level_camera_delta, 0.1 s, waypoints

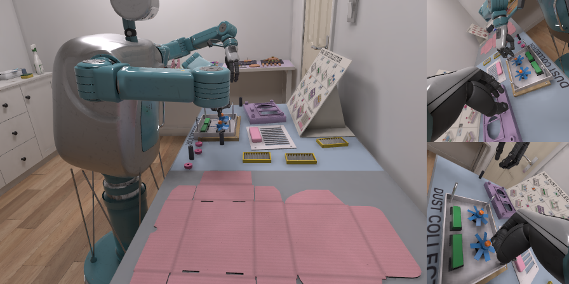R 3 338 1073, 0 100 0, 78 0 62, 0, tips 23 45 81, 18 48 125, 6 44 75. L 69 251 1306, 0 100 0, -23 0 97, 22, tips 15 -28 125, 24 -66 126, 7 -66 125. Base. Camera 418, -2 39 92, 100 6 0

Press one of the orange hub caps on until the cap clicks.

R500502498501500499500t499499500i500501500m500500500 L500500500500500500499t500500500i500500500m500500500 B500500500
